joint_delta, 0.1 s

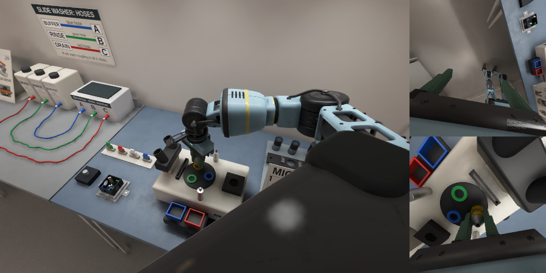R joints 81 45 -85 96 -105 82 -48, 469 -245 126, 0 0 -100, 99 17 0, 25. L joints 113 68 -76 120 107 -109 56, 348 327 405, 0 -1 -100, 0 -100 1, 110. Torso joints 505. Base. Head -32 44. Camera 100 -43 654, 61 -38 -69, -53 -85 0

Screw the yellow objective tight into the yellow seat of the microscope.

R482498523500488512760476 B500500500 E499500
